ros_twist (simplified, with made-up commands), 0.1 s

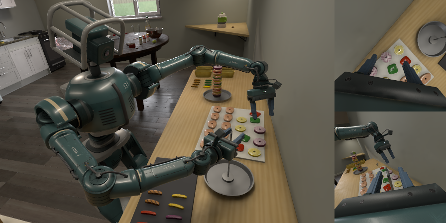R 547 176 218, 16 99 -3, 99 -16 0, 44. L 581 426 179, 26 -22 -94, -65 -76 0, 72. Base. Camera 764 -464 704, -56 67 -50, 80 60 -9

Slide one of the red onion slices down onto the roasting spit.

right_twist: {linear: {x: -0.014, y: -0.099, z: -0.002}, angular: {x: 0.00, y: 0.00, z: 0.00}}
right_gripper: {position: 0.044}
left_twist: {linear: {x: 0.000, y: 0.000, z: 0.000}, angular: {x: 0.00, y: 0.00, z: 0.00}}
left_gripper: {position: 0.072}
cmd_vel: {linear: {x: 0.000, y: 0.000}, angular: {z: 0.00}}
